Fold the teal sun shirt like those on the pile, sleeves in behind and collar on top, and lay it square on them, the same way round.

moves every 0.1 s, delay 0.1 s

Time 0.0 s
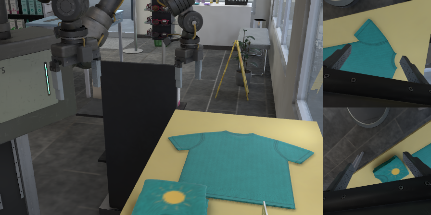C522 R446579471500600500562500579110e407500420 L523603560500600500562500579110e479503596

hold
R500498500 L500498500
R500492500e500492500 L500492500e500492500
R499485500e500484500 L500484500e500484500
R499478500e500479500 L499478500e499479500
R499473500e497477501 L499473500e497477500
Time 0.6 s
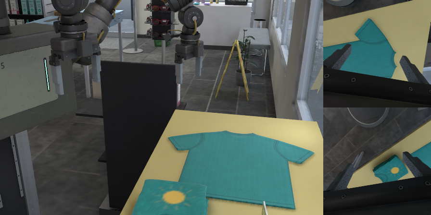C522 R446573471500600500562500579110e407495420 L524597560500600500562500579110e478497596

R500475500e498477501 L500475500e498478500
R500479499e500479500 L500479500e500479500
R500479499e500479500 L500480500e500479500
R500479500e500479500 L500480500e500479500
R500479500e500479500 L499479500e500479500
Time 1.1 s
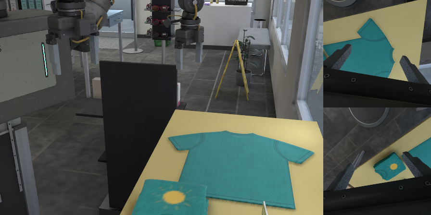C522 R446562471500600500562500579110e406485420 L524586560500600500562500579110e478488596

R500480500e501479500 L499479500e501479500
R500480500e501479500 L499479499e501479500
R500481500e501480499 L500481499e502479500
R500485500e503483498 L500486500e504482501
Re503490499 L500493500e503490501
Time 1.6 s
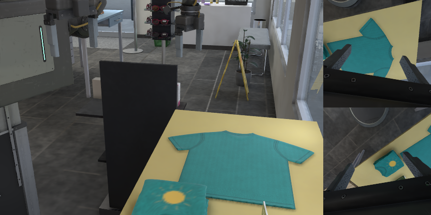C522 R446551471500600500562500579110e407472420 L523575560500600500562500579110e479475596

hold
hold
hold
hold
hold
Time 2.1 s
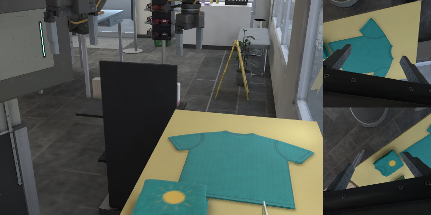C522 R446551471500600500562500579110e407472420 L523574560500600500562500579110e479474596

L500499500 B500500504
B500500513
B500500525
L499500502 B500500536
R500499502 L499500503 B500500546
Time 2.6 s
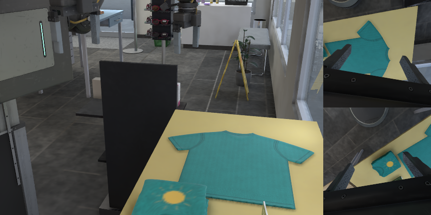C522 R449551475500600500556500583110e413472422 L520574570500600500556500583110e473474603

B500500555
B500500562
B500500569
L499500501 B500500573
R499500501 B500500577
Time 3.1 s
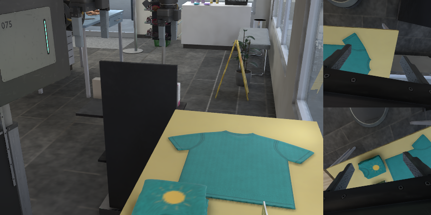C522 R454550492500600500537500593110e429472431 L504574599500600500537500593110e454474619

B500500577
B500500578
B500500576
B500500572
L500499499 B500500568
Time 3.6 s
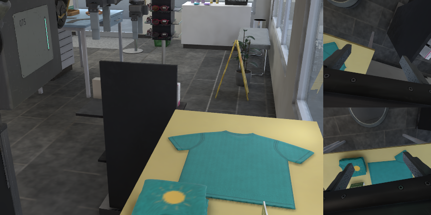C522 R456550517500600500506500600110e453472454 L469574635500600500506500600110e412474639

L500499499 B500500561
B500500553
B500500544
R501500498 L501499499 B500500535
B500500524
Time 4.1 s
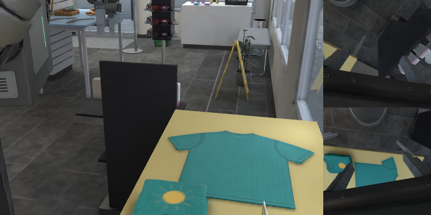C522 R453550531500600500488500599110e462472467 L445574649500600500488500599110e390474643

L502499498 B500500512
L502500498 B503500503
B511500500
R502500499 B523500499
B535500499
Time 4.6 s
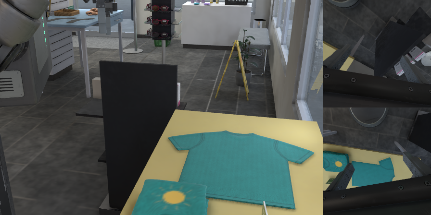C522 R456550534501600500485500599110e469472471 L444574652501600500485500599110e389474644

B544500500
B552500500
B560500500
B562500500
B563500501
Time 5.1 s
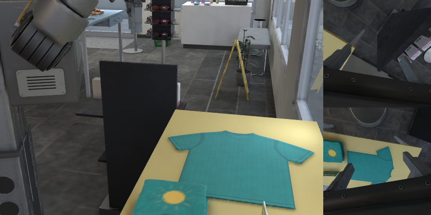C522 R487550539500600500485500599110e498472476 L475574656500600500485500599110e418474648

B562500501
B559500500
B553500500
B545500500
B535500500
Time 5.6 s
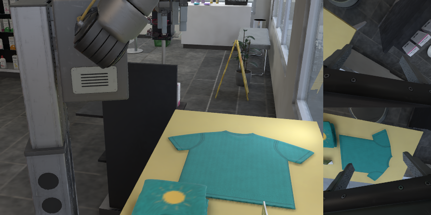C522 R518551544500600500485500599110e528472481 L505574661500600500485500599110e448474653

B523500500
B511500500
B503500495
B500500482
L499499499 B499500465
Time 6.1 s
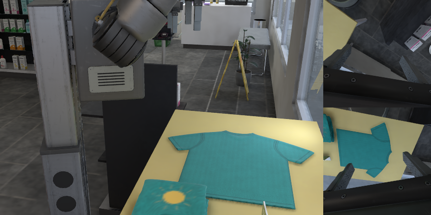C522 R523550543500600500487500599110e533472480 L513574661500600500487500599110e457474654

L504500498 B499500449
R504501497 B500500439
B501500433
B500500432
B499500436
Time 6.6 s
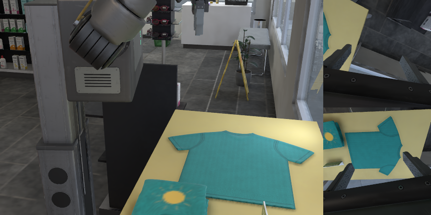C522 R527551527500600500507500600110e525472465 L542574644500600500507500600110e481474650

L498499500 B500500443
B500500455
B500500469
L500501502 B500500485
R499500502 L498500503
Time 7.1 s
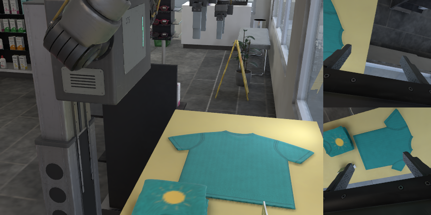C522 R527550512500600500524500597110e512472451 L561574626500600500524500597110e506474640

hold
hold
hold
hold
hold
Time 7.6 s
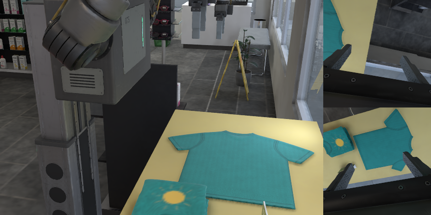C522 R526550513500600500524500597110e512472451 L561574627500600500524500597110e505474641

hold
hold
R503505497500503500500
R507511493500506500495 L500500500500500500495
R510515490500507500500
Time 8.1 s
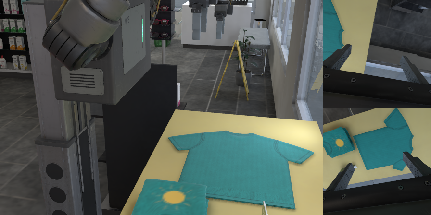C522 R527553512500600500528500596110e513473450 L560574627500600500524500597110e505474641

R511517489500508500492 L501500499500500500492
R511518488500509500500
R511519488500509500497 L499500500500500500497
R512521487500510500500
R514522486500511500496 L500499500500500500496
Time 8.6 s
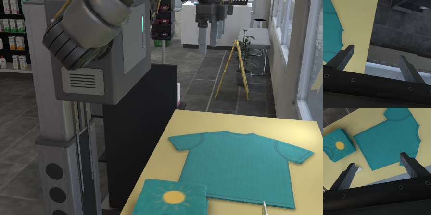C522 R533561507499600500542500591099e518478447 L560574627500600500524500597099e505474641

R515523485500512499500
R515524485500512499496 L500500499500500500496
R515526484500513500500
R516527483500513500496 L499500500500500500496
R518528482500514500500
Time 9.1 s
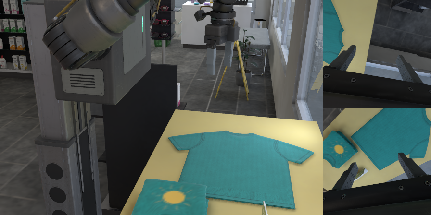C522 R542576498500600500563500578087e526490439 L560574627500600500524500597087e505474641

R518528482500514500495 L500500500500500500495
R518528482500514499500
R518529482500514499496 L500499500500500500496
R518530481500515500500
R519531481500515500495 L500500500500500500495
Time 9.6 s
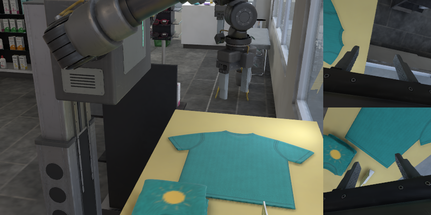C522 R551592488499600500581500558078e532502433 L560574627500600500524500597078e505474641

R519530481500515499500
R519530481500515499495 L500500499500500500495
R518530481500515500500
R518530481500515500496 L500500500500500500496
R518529482500515499500 L500500500
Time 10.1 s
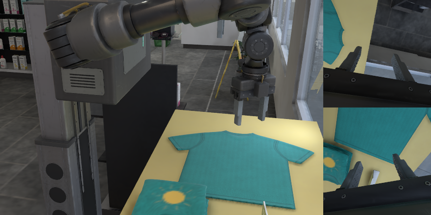C522 R560606479499600500593501536064e535512428 L561574627500600500524500597064e505474641

R518529482500514499496e504520494 L500500500500500500496
R517528483500513499500
R516527483500513500496 L499500500500500500496
R516526483500513500500
R516524484500513499497 L500499500500500500497
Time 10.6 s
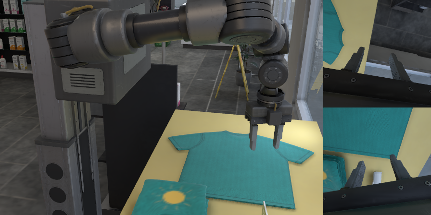C522 R570621469499600500599501511056e537524425 L560574627500600500524500597056e505474641

R515523486500512499500
R514523486500511500497 L500500500500500500497
R513521487500510500500
R512520488500510499497 L500500500500500500497
R511519489500509499500
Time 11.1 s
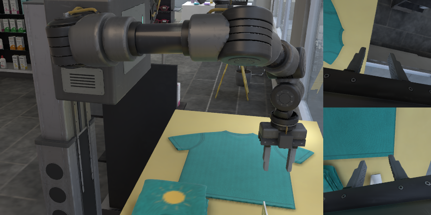C522 R578635461500600500599500489047e539536424 L561574627500600499524500597047e505474641

R511517489500509499500
R510515490499508500500
R508513492499506500500
R504508495500504500500
R502502498500502499497 L499500500500500500497
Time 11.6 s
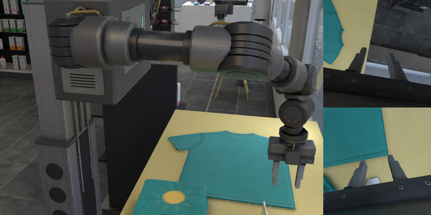C522 R582642457500600500597500477047e539542425 L561574627500600500524500597047e505474641

R500499500500500499497
R499499500500500500497 L499500499500500500497
L500500500
hold
hold
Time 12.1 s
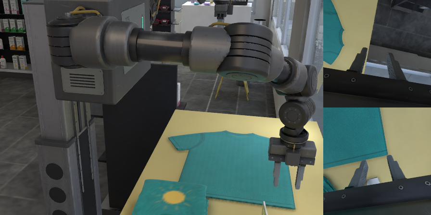C522 R582642457500600500597500476044e539542425 L561574627500600499524500597044e505474641

hold
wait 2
L500501501499500500500
L501503503498500499500
L502505505496499499500
R500500500 L503506506494499498500
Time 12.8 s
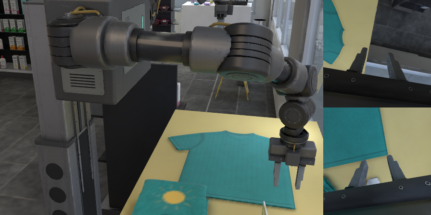C522 R582642457500600500597500476044e539542425 L561575627501600497524502597044e504476644

L504508507493499498500e493518519
L505511508492500498500e493523523
L505514508490500497500
L506517508489500497500
L506521507488500497500e494535526
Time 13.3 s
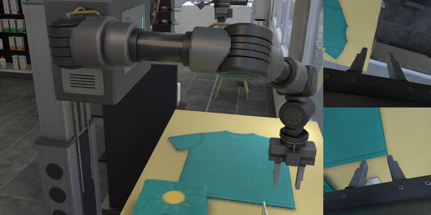C522 R582642457500600500597500476044e539542425 L563580631504599484523515596044e502485653

L507525505487501496500e495542527
L509529502487502496500e497546526
L510533499486503496500e501549523
L511536493485503496500e504553520
L513539487485504495500e506557517
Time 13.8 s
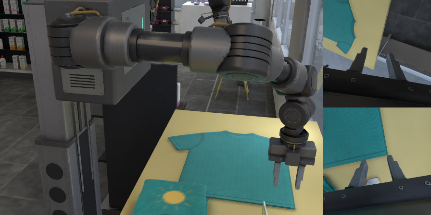C522 R582642457500600500597500476044e539542425 L567594633509591460527536589044e500507666

L515542481485506495500e512560512
L516544473485508495500e518563506
L518544465486509494500e522561500
L519543457486510494500e526559494
L520541449487511494500e531558486
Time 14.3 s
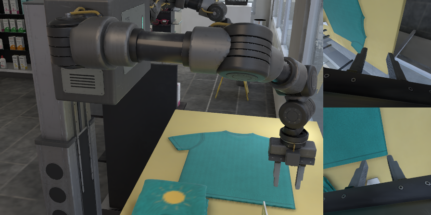C522 R582642457500600500597500476044e539542425 L576619619510574433543557569044e511546670

L521538441487513493500e537555479
L519536434488514492500e540552473
L520530428489516491500e543545465
L517525424491517491500e545538459
L516520420492518490500e548531453
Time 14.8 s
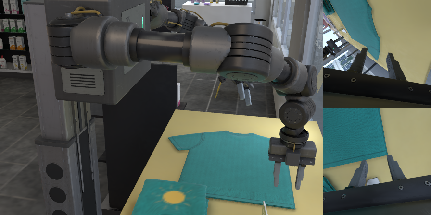C522 R582642457500600500597500476044e539542425 L585636589499557418564563544044e528568658

L513515419493518489500e546523450
L511509419494519488500e544516446
L509504422496519487500e542509444
L506501424497520486500e540503440
L504500430499519486500e536496440
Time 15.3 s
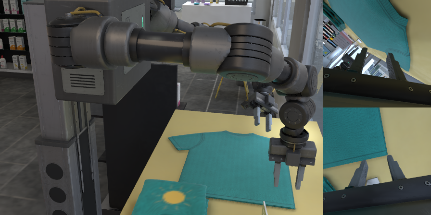C522 R582642457500600500597500476044e539542425 L592643542478548415587549506044e556580624

L503503438504518487500
L503510452511517488500
L505515468517515488500
L510517483522512488500
L516514495525510487500
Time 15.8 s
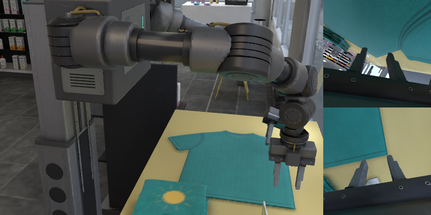C522 R582642457500600500597500476044e539542425 L594648517466567434594530483044e570571592

L520507503525509487500
L524500507524508486500
L526494509522506486500
L528489512520505486500
L528486513518504487500
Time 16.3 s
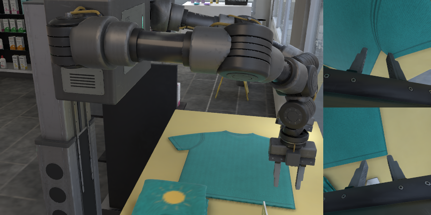C522 R582642457500600500597500476044e539542425 L606649519480594472597514478044e573557570

L526484513516503488500
L522484511514502490500
L518485509511501492500
L513488507508500494500
L507493505505500496500
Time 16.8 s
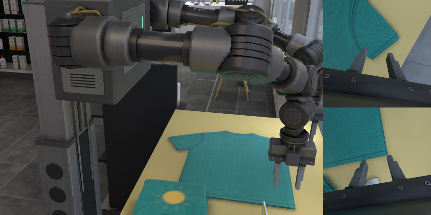C522 R582642457500600500597500476044e539542425 L618642524496600495597503476044e573550560

L503497502
L501499501
hold
hold
R500504500 L499505499
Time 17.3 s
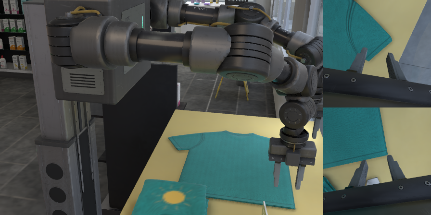C522 R582642457500600500597500476044e539542425 L620640525500600500597500476044e572549558

R500508500 L499510499
R500512501500499500500 L500515500
R500514501 L501516500
R500516500 L500519499
R499517500 L500519499
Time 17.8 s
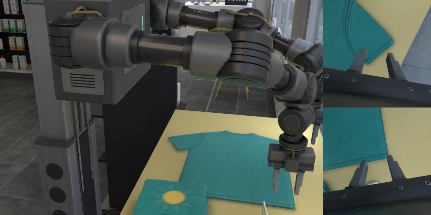C522 R582648457500600500597500476044e540547426 L620647525500600500597500476044e571555555

R499516500 L500518499
R500515501 L500517499
R500513500 L500515499
R500510500 L501512499500500499500
R500506500
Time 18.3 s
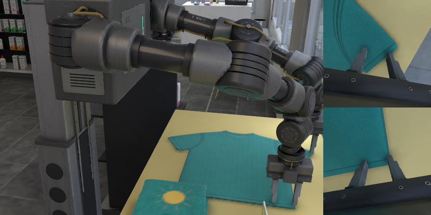C522 R582655457500600500597500476044e540552428 L620655524500600500597500476044e568561551

L500502500
hold
hold
hold
R500501500 L500501500
R499502500 L500502500
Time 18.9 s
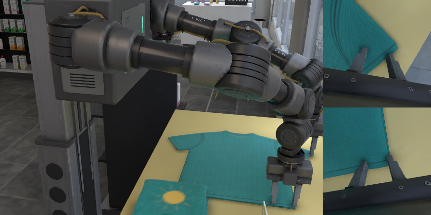C522 R582656457500600500597500476044e540553428 L620656524500600500597500476044e568563550

R499503500 L500503500
R500503500 L500503500
hold
hold
R500503500 L500504500
hold
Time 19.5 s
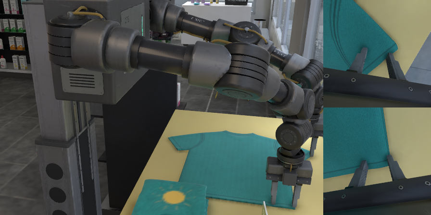C522 R582657457500600500597500476044e540553428 L620656524501600500597499476044e567563549

R500504500
L500503500
hold
R500503500 L500504500
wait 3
R500503500500500500496 L499504500500500500496
R499504500
R498504500500500500492 L498503500500500501490
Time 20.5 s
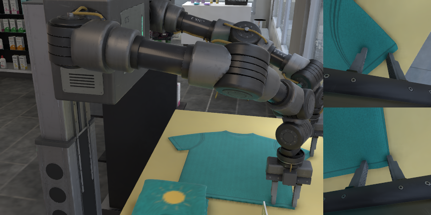C522 R582657457500600500597500476040e540553428 L620656524501600500597499476044e568563549

R498503500 L497504500
R499503500500500500496 L498504501500500500497
R498503500 L497503501
R498503500500500500495 L497504501500500501495
R498504500 L497504501
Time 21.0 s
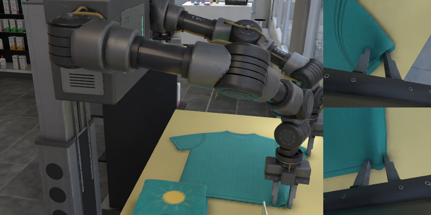C522 R581657457500600500597500476026e539553428 L619656525501600500597499476026e569562552

R498503500500500499496 L497503501501500500496
R497503500 L496503501
R498504500500500500496 L497504501500500501495
R498504501 L497504501
R498503501500500500495 L497503501500500501496
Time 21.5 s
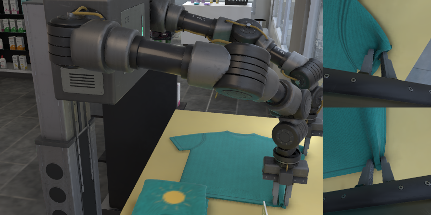C522 R580657457500600500597500476018e539553427 L618656525501600500597499476018e569561554

R497503501 L497503501
R498503500500500500496 L497504501500500500496
R497503500 L496503501
R498504501500500500497 L497503501500500501497
R498503501 L497504501
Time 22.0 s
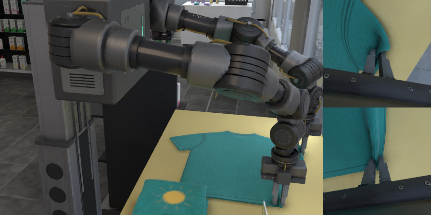C522 R579657458501600500597499476005e539553426 L617656525501600500597499476005e570561557

R498503501 L497504501501500501495
R497504500 L496503501
R497503500
L498504501500500500500
hold
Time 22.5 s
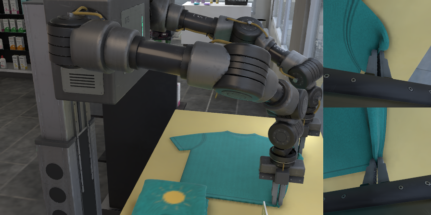C522 R578657458501600500597499477005e539552425 L616656525500600500597500476003e571560557

R499504500
hold
hold
R499501500500500499500 L497497501500500500500
R499498500500501498500 L496491501499500499500
R498497500499501497500 L496487502499500497500
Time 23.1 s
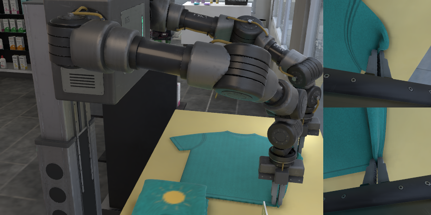C522 R578656458502600500597498476005e538552424 L615655526502600500597498476003e572558562

R498495501499500496500 L494485502499500496500
R498495501499500495500 L492483502498500495500
R498495500499500494500 L491483502498500494500
R498495500499500494500 L490483502498500494500
R497494500498500494500 L488484502499500495500
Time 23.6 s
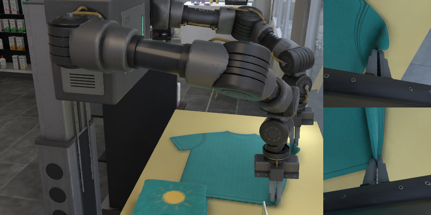C522 R577654458511599498596488476005e537550420 L611646527511599497596488476003e575552576

R496495501498500494500 L486484503499500494500
R496495501498500494500 L483484504498500494500
R496496501498500493500 L481485505498500494500
R495496501499500493500 L480487505499500493500
R495496501499500493500 L478489505499500493500
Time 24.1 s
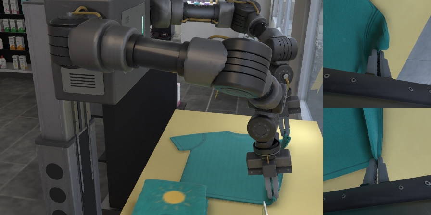C522 R574651459523597494594476477005e536548418 L602638529523597494594476477003e575547587

R495496501498500493500 L476491505498500493500e499493515
R494497501498500493500 L475493506498500493500
R494498501498500493500 L475496507498500493500
R494498501498500493500 L475498506499500493500
R494499502498500493500 L475501506499500493500
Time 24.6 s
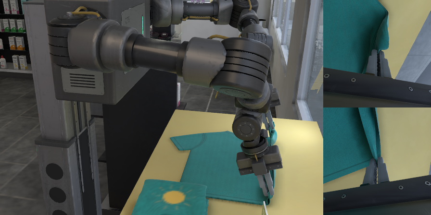C522 R572650459534594491591465477005e536548417 L590635532535593491591464478003e574546593

R495500502498500492500 L475503505499500493500e501499492
R495501501498500492500 L475506506499500493500e503495486
R495501501498500493500 L477507505499500493500e503499481
R494501501499500493500 L479509505498500493500e502502479
R495502501499500493500 L481512505498500493500e503503473
